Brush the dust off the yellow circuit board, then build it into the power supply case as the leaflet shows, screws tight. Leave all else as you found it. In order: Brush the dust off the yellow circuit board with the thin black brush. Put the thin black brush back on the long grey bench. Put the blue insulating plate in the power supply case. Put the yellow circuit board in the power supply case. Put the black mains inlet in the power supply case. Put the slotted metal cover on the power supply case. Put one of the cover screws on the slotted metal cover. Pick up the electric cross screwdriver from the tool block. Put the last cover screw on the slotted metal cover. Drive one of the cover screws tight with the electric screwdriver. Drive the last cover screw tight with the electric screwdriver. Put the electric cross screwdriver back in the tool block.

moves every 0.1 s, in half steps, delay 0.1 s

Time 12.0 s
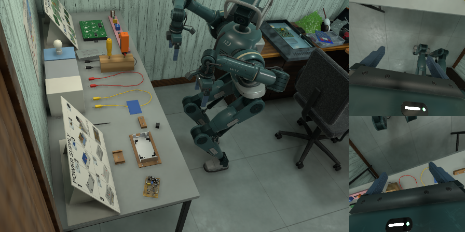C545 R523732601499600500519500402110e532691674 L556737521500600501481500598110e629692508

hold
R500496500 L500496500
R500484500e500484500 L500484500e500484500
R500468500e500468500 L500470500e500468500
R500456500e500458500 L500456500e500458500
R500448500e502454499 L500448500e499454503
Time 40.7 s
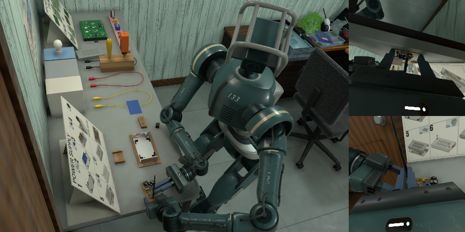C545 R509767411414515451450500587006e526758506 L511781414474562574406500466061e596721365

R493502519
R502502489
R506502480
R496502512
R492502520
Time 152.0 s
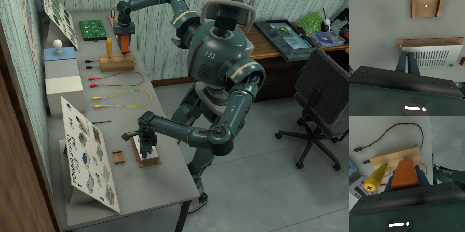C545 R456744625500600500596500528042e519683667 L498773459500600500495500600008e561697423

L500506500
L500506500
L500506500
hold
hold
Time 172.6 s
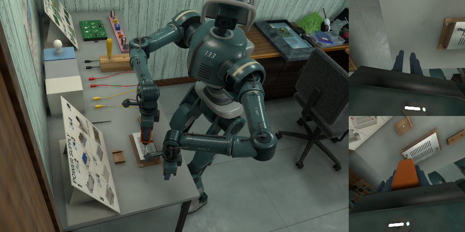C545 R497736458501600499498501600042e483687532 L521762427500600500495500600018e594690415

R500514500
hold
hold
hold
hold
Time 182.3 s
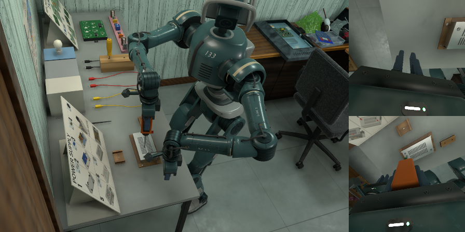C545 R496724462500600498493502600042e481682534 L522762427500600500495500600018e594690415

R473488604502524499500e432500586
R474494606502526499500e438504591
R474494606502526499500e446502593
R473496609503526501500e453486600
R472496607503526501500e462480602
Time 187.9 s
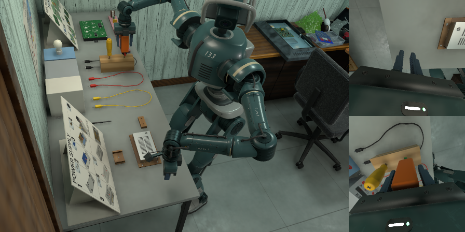C545 R457744625498600500596501527058e519682667 L521762427500600500495500600018e594690415

hold
R500480500
R500460500
R500442500e500510500
R500430500
R500424500
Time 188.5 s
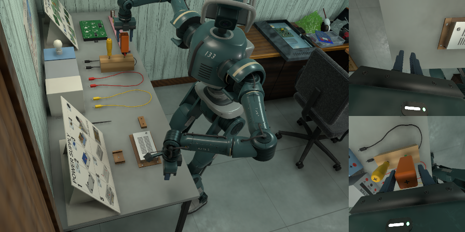C545 R457735625498600500596502527058e520683667 L521762427500600500495500600018e594690415

R500426500
R499436498
R500450500
R500472500
hold
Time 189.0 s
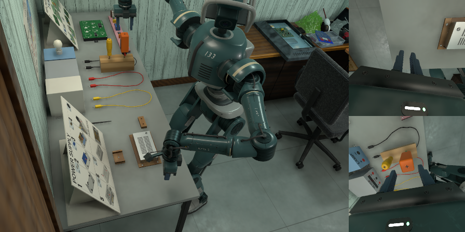C545 R457719625498600500596502527058e517683667 L521762427500600500495500600018e594690415

hold
hold
hold
hold
hold
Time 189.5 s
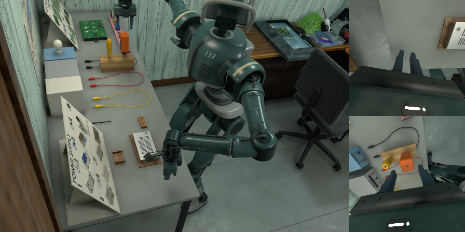C545 R457718625498600500596501527058e517683667 L521762427500600500495500600018e594690415

hold
hold
hold
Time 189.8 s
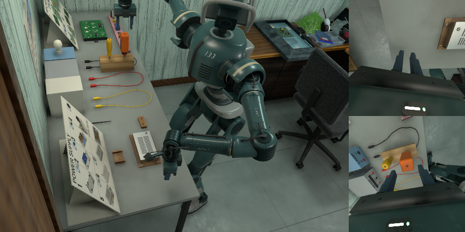C545 R457718625499600500596501527058e517683667 L521762427500600500495500600018e594690415

hold
hold
hold
hold
hold
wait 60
done
